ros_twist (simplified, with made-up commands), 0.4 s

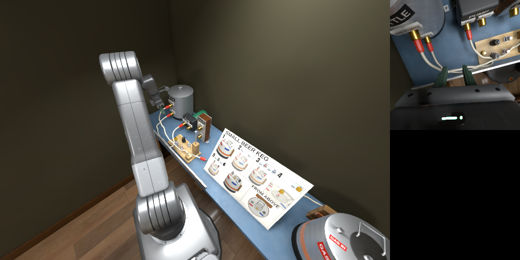R 669 -195 957, 0 -19 -98, -100 -3 0, 36. Base. Camera -96 -39 1528, 61 -34 -72, -48 -88 0

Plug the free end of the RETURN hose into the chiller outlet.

twist: {linear: {x: -0.220, y: 0.038, z: -0.025}, angular: {x: 0.01, y: -0.01, z: -0.50}}
gripper: {position: 0.036}
cmd_vel: {linear: {x: 0.000, y: 0.000}, angular: {z: 0.000}}
